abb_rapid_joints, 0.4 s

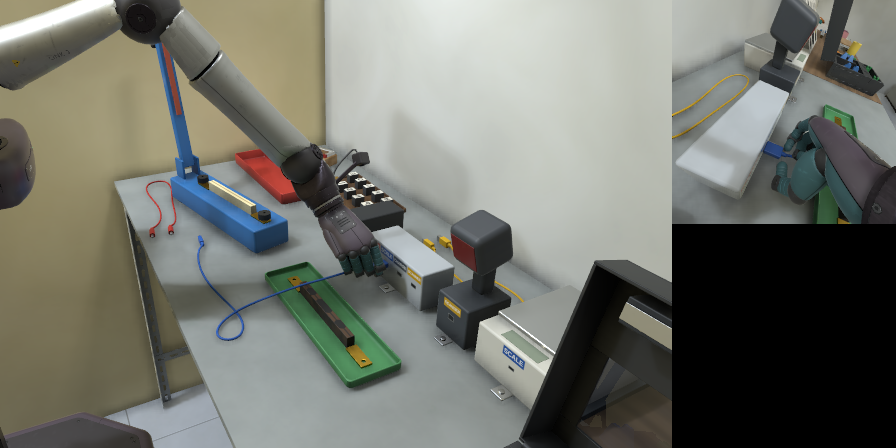R joints 24 72 10 68 96 -35 -38, 679 -277 34, 32 2 -95, 4 -100 0, 8, tips 17 30 107, 18 64 108, 6 44 75, -10 41 66, -21 39 60. Torso joints 770. Base. Camera 239 -1046 583, 39 80 -46, 90 -43 0
MoveAbsJ [23.6,72.3,10.4,68.3,96.3,-35.2,-38.4], vmax, fine, tool0;
g_MoveTo 8.1;
Set_thumb [17.5,30.5,106.6];
Set_index [17.6,63.5,107.9];
Set_middle [6.4,43.5,74.5];
Set_ring [-9.9,40.7,65.6];
Set_little [-21.3,39.2,59.6];
Set_torso [769.8];
Set_base [0.0,0.0,0.0];

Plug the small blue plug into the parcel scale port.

MoveAbsJ [24.5,66.6,10.9,73.9,96.3,-34.9,-39.0], vmax, fine, tool0;
g_MoveTo 7.8;
Set_thumb [17.4,30.6,106.6];
Set_index [17.6,62.9,107.8];
Set_middle [6.3,43.7,74.9];
Set_ring [-10.0,40.6,65.0];
Set_little [-20.9,39.3,59.4];
